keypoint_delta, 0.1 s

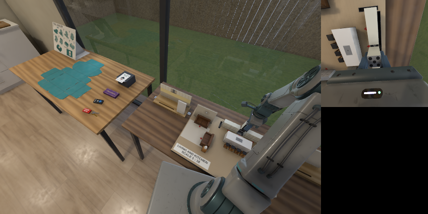R 521 670 392, 0 100 0, 54 0 84, 31. Base. Camera 777, 0 78 63, 100 0 0

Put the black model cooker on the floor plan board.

R500521500504500507496500494 B500500500
